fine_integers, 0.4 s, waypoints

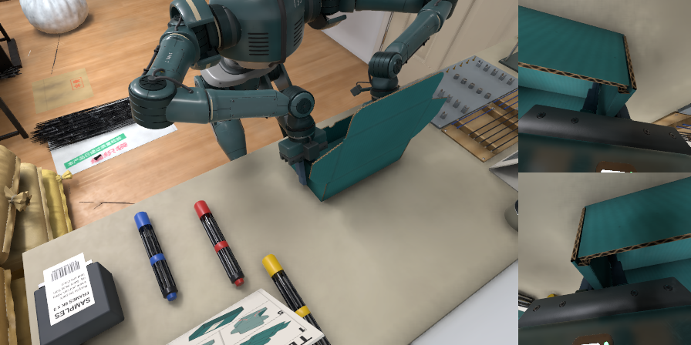R 466 -114 24, 37 0 -93, -1 100 0, 20. L 463 151 24, 37 0 -93, -1 100 0, 20. Base. Camera 819 -449 666, -53 29 -80, 50 87 -1
46632,-11375,2394,-141,27678,24,2025,46257,15080,2408,-108,27676,-18,1992,0,0,0

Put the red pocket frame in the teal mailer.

46744,-11355,8314,-137,27579,13,3029,46356,15127,8373,-152,27548,38,2981,-5,-6,-3
